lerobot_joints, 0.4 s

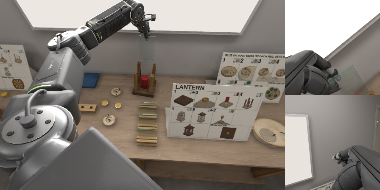R joints 113 59 -56 98 -91 71 -113, 510 -215 745, 37 69 -62, 92 -19 33, 81, tips 13 -10 103, 18 89 104, 3 89 105, -11 90 102, -24 88 86. L joints 78 57 -65 66 63 -63 40, 662 456 349, 11 -15 -98, -89 -46 -3, 0, tips 13 -31 104, 20 -43 105, 6 -43 105, -9 -36 48, -18 -35 43. Torso joints 941. Base. Head 39 51. Camera 115 48 706, 49 39 -78, 62 -78 0
{"right_j1.pos": 113.0, "right_j2.pos": 59.2, "right_j3.pos": -56.3, "right_j4.pos": 97.7, "right_j5.pos": -90.7, "right_j6.pos": 70.7, "right_j7.pos": -112.9, "right_grip.pos": 100, "right_thumb_x.pos": 12.6, "right_thumb_y.pos": -10.3, "right_thumb_z.pos": 103.3, "right_index_x.pos": 17.7, "right_index_y.pos": 89.0, "right_index_z.pos": 104.3, "right_middle_x.pos": 3.3, "right_middle_y.pos": 89.5, "right_middle_z.pos": 105.3, "right_ring_x.pos": -10.5, "right_ring_y.pos": 89.9, "right_ring_z.pos": 102.2, "right_little_x.pos": -23.6, "right_little_y.pos": 87.9, "right_little_z.pos": 85.8, "left_j1.pos": 77.6, "left_j2.pos": 56.9, "left_j3.pos": -65.0, "left_j4.pos": 66.2, "left_j5.pos": 62.6, "left_j6.pos": -63.1, "left_j7.pos": 39.8, "left_grip.pos": 0, "left_thumb_x.pos": 12.5, "left_thumb_y.pos": -31.2, "left_thumb_z.pos": 104.1, "left_index_x.pos": 20.3, "left_index_y.pos": -43.1, "left_index_z.pos": 105.2, "left_middle_x.pos": 5.9, "left_middle_y.pos": -42.8, "left_middle_z.pos": 105.3, "left_ring_x.pos": -8.9, "left_ring_y.pos": -35.5, "left_ring_z.pos": 47.7, "left_little_x.pos": -18.3, "left_little_y.pos": -34.9, "left_little_z.pos": 43.4, "t1.pos": 941.2, "forward.pos": 0.0, "left.pos": 0.0, "turn_left.pos": 0.0, "pan.pos": 38.7, "tilt.pos": 50.8}

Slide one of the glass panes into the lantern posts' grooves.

{"right_j1.pos": 113.0, "right_j2.pos": 59.2, "right_j3.pos": -56.2, "right_j4.pos": 97.7, "right_j5.pos": -90.7, "right_j6.pos": 70.7, "right_j7.pos": -113.0, "right_grip.pos": 100, "right_thumb_x.pos": 12.5, "right_thumb_y.pos": -10.3, "right_thumb_z.pos": 103.3, "right_index_x.pos": 17.8, "right_index_y.pos": 89.0, "right_index_z.pos": 104.3, "right_middle_x.pos": 3.3, "right_middle_y.pos": 89.5, "right_middle_z.pos": 105.3, "right_ring_x.pos": -10.6, "right_ring_y.pos": 89.9, "right_ring_z.pos": 102.2, "right_little_x.pos": -23.6, "right_little_y.pos": 87.8, "right_little_z.pos": 85.8, "left_j1.pos": 76.2, "left_j2.pos": 56.7, "left_j3.pos": -64.9, "left_j4.pos": 65.6, "left_j5.pos": 61.9, "left_j6.pos": -61.2, "left_j7.pos": 39.7, "left_grip.pos": 0, "left_thumb_x.pos": 12.7, "left_thumb_y.pos": -38.9, "left_thumb_z.pos": 101.5, "left_index_x.pos": 18.8, "left_index_y.pos": -40.1, "left_index_z.pos": 103.9, "left_middle_x.pos": 4.6, "left_middle_y.pos": -39.3, "left_middle_z.pos": 103.4, "left_ring_x.pos": -9.0, "left_ring_y.pos": -35.7, "left_ring_z.pos": 47.6, "left_little_x.pos": -18.0, "left_little_y.pos": -35.0, "left_little_z.pos": 43.3, "t1.pos": 941.3, "forward.pos": 0.0, "left.pos": -0.2, "turn_left.pos": 0.0, "pan.pos": 38.7, "tilt.pos": 50.8}
